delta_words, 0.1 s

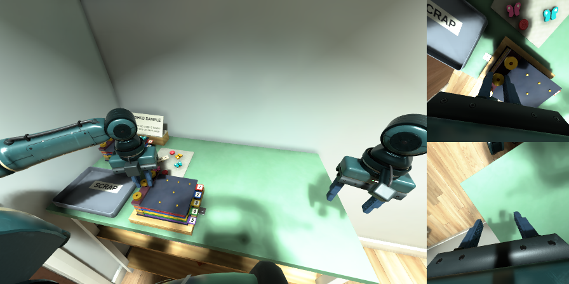R 345 371 233, 0 100 1, -90 0 44, 68. L -214 404 320, 0 100 -1, 98 1 18, 23. Base. Camera 1309, 0 61 79, 100 0 0

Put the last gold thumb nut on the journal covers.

R right 0 L right 1 down 1 cw 29 close 3 B500500500
